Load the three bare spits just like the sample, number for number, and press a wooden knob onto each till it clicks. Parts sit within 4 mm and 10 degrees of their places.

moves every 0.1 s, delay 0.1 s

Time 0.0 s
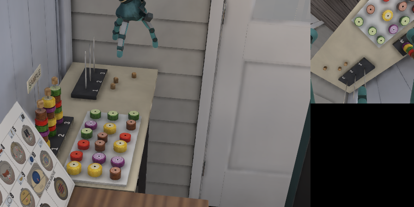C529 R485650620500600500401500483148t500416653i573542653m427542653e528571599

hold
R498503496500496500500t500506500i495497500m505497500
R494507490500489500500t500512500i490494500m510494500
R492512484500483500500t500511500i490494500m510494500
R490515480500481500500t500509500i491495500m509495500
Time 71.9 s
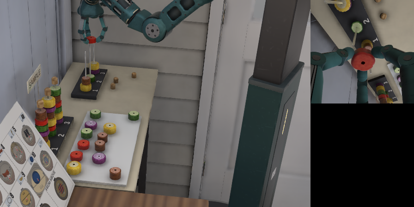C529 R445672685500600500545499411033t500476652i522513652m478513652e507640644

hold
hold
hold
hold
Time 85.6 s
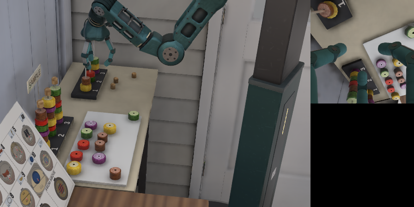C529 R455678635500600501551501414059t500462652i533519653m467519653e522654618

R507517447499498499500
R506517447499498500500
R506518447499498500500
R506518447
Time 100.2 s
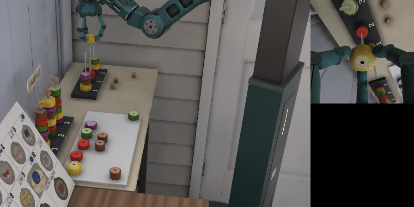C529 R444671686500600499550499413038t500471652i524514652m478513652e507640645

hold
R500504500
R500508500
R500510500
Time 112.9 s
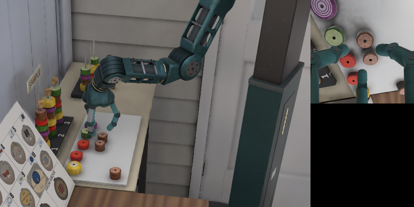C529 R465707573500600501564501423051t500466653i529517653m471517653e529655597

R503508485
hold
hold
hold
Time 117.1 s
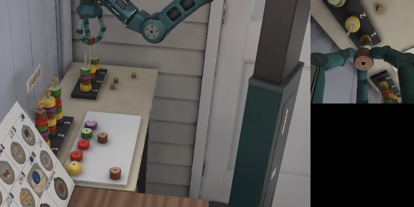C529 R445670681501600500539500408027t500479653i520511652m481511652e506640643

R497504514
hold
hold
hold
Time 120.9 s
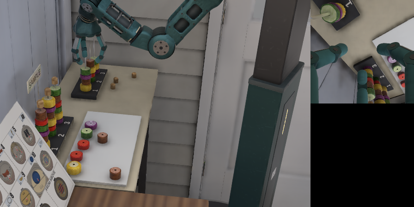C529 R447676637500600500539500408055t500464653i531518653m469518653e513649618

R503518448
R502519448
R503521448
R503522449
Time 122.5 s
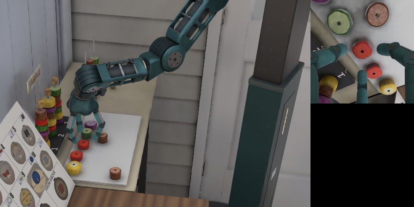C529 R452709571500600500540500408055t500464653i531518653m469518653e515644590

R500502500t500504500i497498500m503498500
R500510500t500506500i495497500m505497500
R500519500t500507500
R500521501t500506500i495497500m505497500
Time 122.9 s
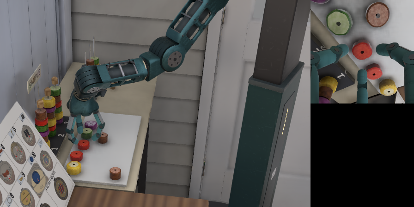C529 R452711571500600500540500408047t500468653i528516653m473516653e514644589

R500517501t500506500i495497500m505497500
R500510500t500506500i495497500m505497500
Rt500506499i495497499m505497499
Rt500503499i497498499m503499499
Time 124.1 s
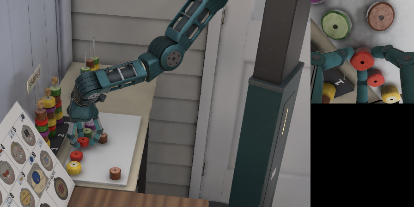C529 R452711571500600500540500408033t500476652i522513652m478513652e515645591

R499456533
R499463542
R499469548501501499500
R498472550
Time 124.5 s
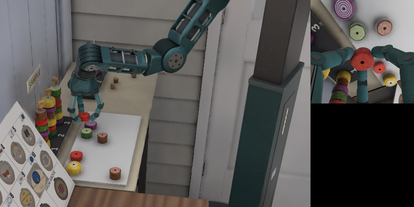C529 R451694585500600500540500408033t500476652i522513652m478513652e517649599

R498475552500501500500
R498477553500501500500
R499480554501502500500
R499482554
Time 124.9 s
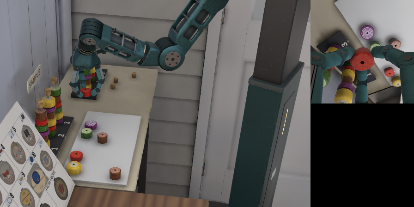C529 R450683607500600500539500408033t500476652i522513652m478512652e516650608

R499484554500501500500
R498485555500501500500
R498486556
R498487556501501500500
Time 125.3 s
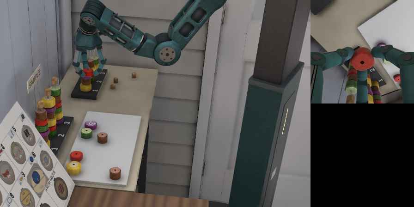C529 R449677630500600500537500407033t500476652i522513652m478512652e514650618

R498489556501502500500
R498491556
R499493556500501500500
R498493557500501500500
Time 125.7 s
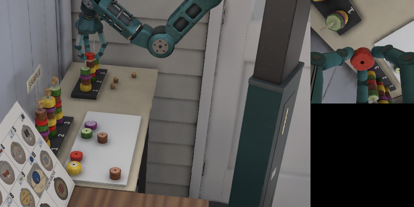C529 R448672653500600500535500406033t500476652i522513652m478512652e510647629

R498495557
R498497557501502500500
R499499556
R499500556
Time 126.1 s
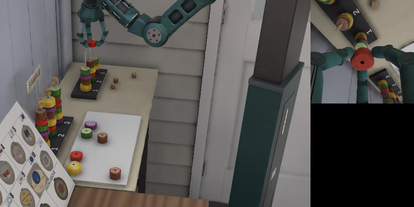C529 R447671677501600500533499406033t500476652i522513652m478512652e507641641

R498502556
R498504554501501501500
R499504544
R499504531
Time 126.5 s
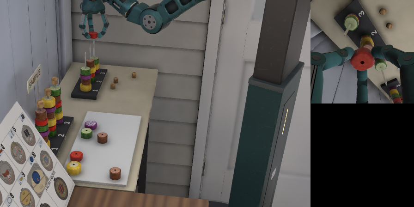C529 R446672700501600500532500405033t500476652i522513652m478512652e505634653

R499502516
hold
hold
hold
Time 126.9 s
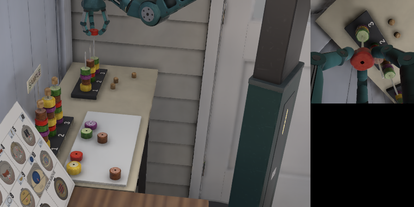C529 R446672706500600500532500405033t500476652i522513652m478512652e505632655

hold
hold
R501504500
R501509500
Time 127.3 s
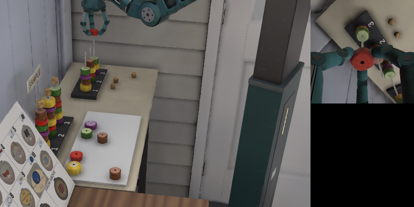C529 R446673706500600501532500405033t500476652i522513652m478512652e505633655

R501513500
R500516500
R500525500
R500534500
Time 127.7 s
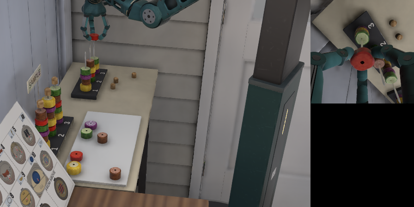C529 R446680706500600500532500405033t500476652i522513652m478512652e506634654

R500540500
R500539500
R500531500
R500521500
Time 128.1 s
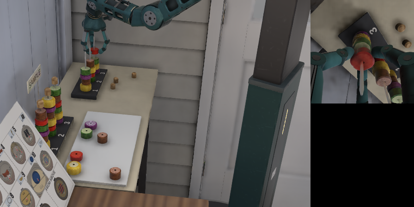C529 R446696706500600500532500405033t500476652i522513652m478512652e507635654

R500510500
R500503500
hold
hold
R499500500t500503499i496498499m504498499
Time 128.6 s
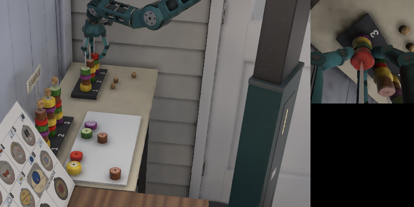C529 R446699706500600501532500405033t500476652i522513652m478512652e507635654

Rt500499500i499500500m501500500
Ri501500500m499500500
R500498500t500498500i501501500m499501500
R500487500t500498500i502501500m498501500
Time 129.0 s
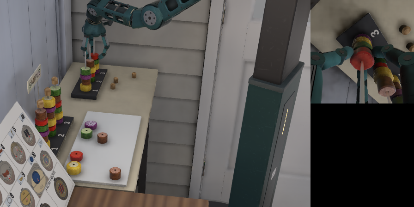C529 R446698706500600501532500405037t500474653i524514653m477513653e507635654

R500473500t500497500i503501500m498501500
R500458499500501500500t500492500i507504500m493504500
R501448497t500490500i508505500m492505500
R501444490499501500500m493504500
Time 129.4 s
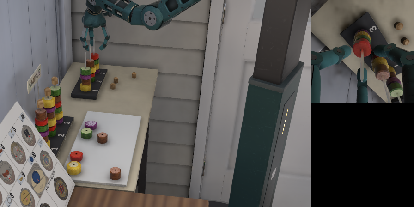C529 R446683706500600501531501405050t500466653i529517653m471516653e507635654

R501448480499502500500
R502459466
R503471454500502499500
R504487446500502499500
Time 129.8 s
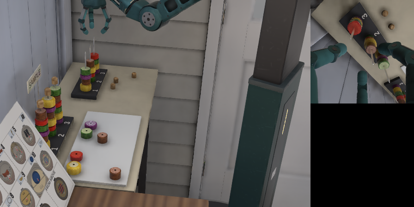C529 R447665693499600501529501404058t500463653i533519653m468519653e505636648

R504499443499502499500
R504510442499502499500
R504516444499503499500
R504521445
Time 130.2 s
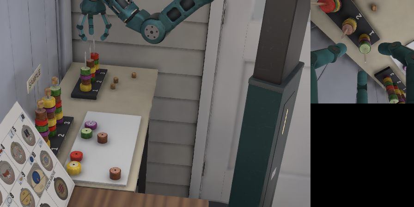C529 R449667670500600500526500403058t500463653i533519653m468519653e508643636

R503523447500502499500
R503525448500502500500
R504527448499503500500
R504529450
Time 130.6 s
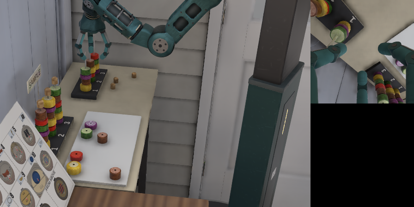C529 R451677647500600500523500403058t500463653i533519653m468519653e514650624

R503530451500502500500
R503531451500502500500
R503531452500502500500
R503533452499502500500
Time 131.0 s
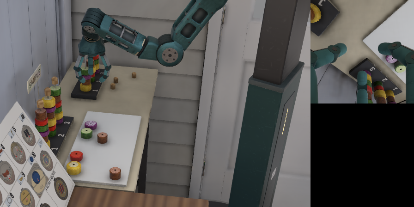C529 R453690627500600501520501402058t500463653i533519653m468519653e519653615

R503534453499502500500
R503534454
R503532456500501500500
R502526464
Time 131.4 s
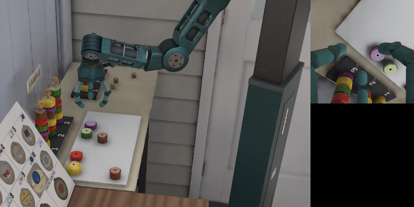C529 R454704608500600501518501402058t500463653i533519653m468519653e521653608

R501519474499501500500
R501510487
R500503496
hold
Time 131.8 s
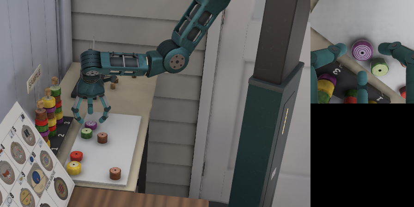C529 R455710601500600500517500401058t500463653i533519653m468519653e520652605

hold
hold
hold
R500510500t500505500i495497500m505497500
R500518500
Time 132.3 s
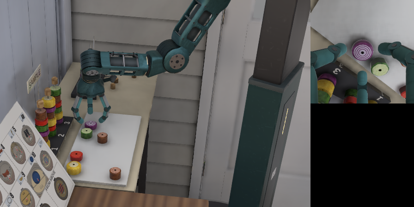C529 R455710601500600500517500401058t500463653i533519653m468519653e520652605

R501520500t500505500i495497500m505497500
R500515500t500505500i495497500m505497500
R500509500t500505500i495497500m505497500
Rt500505500i495497500m505497500
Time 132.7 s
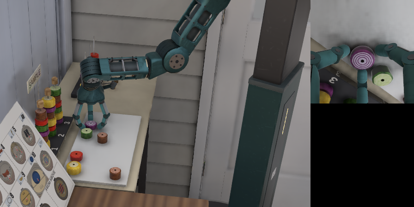C529 R455717601500600500517500401044t500470653i527515653m474515653e519652605

Rt500505500i495497500m505497500
Rt500501500i499499500m501499500
Rt500504499i495497498m505497498
Rt500506497i492495496m508495496
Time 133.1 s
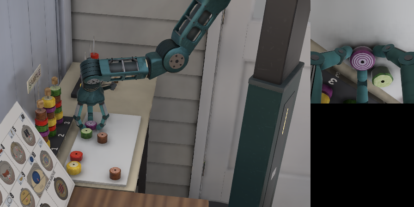C529 R455717601500600500517500401039t500473653i525514653m476514653e519652605

R501500500
R501488500t500505498i493496497
R500474502
R499459507500499500500
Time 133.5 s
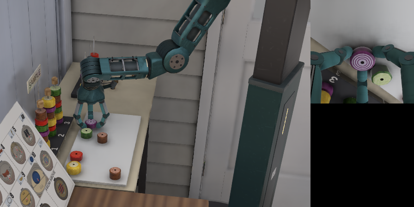C529 R455712601500600500517500401037t500473652i524514652m477513652e520652605

R498451515
R497451526500498500500
R496455535
R496461543500498499500
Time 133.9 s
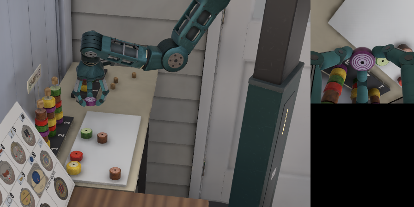C529 R453693611500600500519500402037t500473652i524514652m477513652e519652609

R495466547501497499500
R494471550501497500500
R494474552500497500500
R494477554500497500500
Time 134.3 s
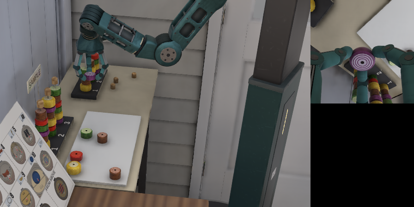C529 R451680631500600500523500403037t500473652i524514652m477513652e514650617

R494480555501497500500
R494483556501497500500
R494486556
R494489556500498500500
